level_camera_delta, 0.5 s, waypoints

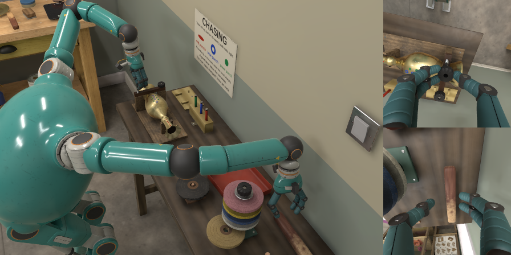R 304 993 777, 8 98 -17, 93 -1 36, 46, tips 0 -32 145, 12 31 146, -12 31 147. L -212 942 1406, 11 99 2, -54 5 84, 22, tips 0 19 145, 12 -20 146, -12 -20 146. Base. Camera 1092, 1 64 76, 100 -1 0

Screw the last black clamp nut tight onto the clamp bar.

R500500500500500500501t500500500i500500500m500500500 L489500492500500500485t500479491i500517494m500519493
